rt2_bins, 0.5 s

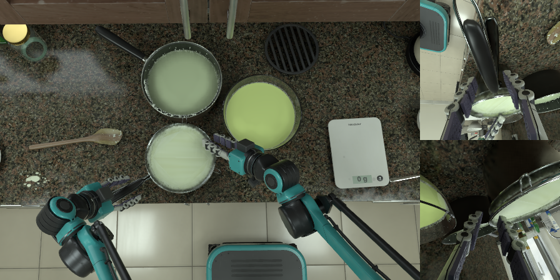R 626 207 1052, 46 61 -64, -42 79 45, 30. L 492 444 1050, 26 -43 -86, 85 53 0, 51. Camera 424 223 2126, 19 -1 -98, -1 -100 0

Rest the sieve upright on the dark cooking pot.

0 127 128 128 128 128 128 255 128 128 128 129 128 128 255
